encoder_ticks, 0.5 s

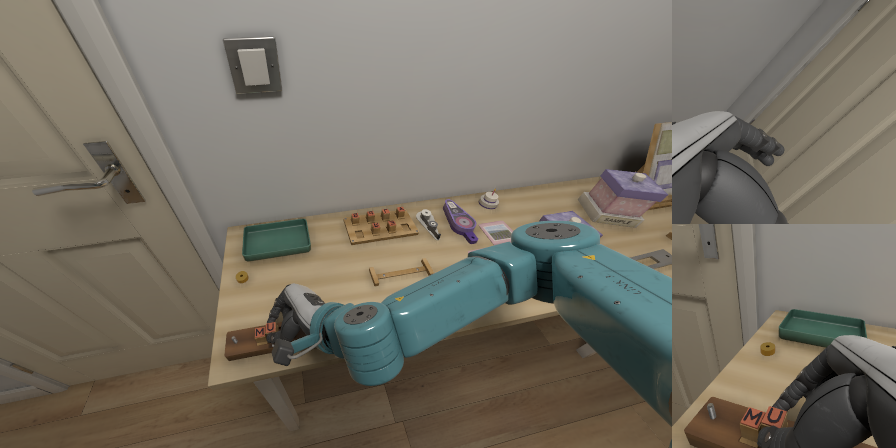R joints 73 27 -100 130 9 -72 129, 386 53 49, 1 62 -78, 100 -3 0, 5, tips 15 32 124, 16 60 125, 7 45 63. L joints 53 101 18 140 63 -99 155, 376 425 544, 99 -7 -10, -6 -99 10, 96, tips 15 12 123, 21 -106 124, 4 -106 125. Torso joints 265. Base. Head -11 44. Camera 165 -16 502, 70 -14 -70, -20 -98 0
2876,2355,912,3523,2150,1234,3514,5,15,32,124,16,60,125,7,45,63,2650,3196,2250,3637,2763,925,3808,96,15,12,123,21,-106,124,4,-106,125,265,0,0,2048,1920,2554

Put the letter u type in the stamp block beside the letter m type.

2871,2345,899,3505,2134,1243,3524,0,16,47,119,18,46,120,7,45,63,2650,3196,2249,3638,2762,925,3808,96,15,12,123,21,-106,124,4,-106,125,265,0,0,2048,1921,2554
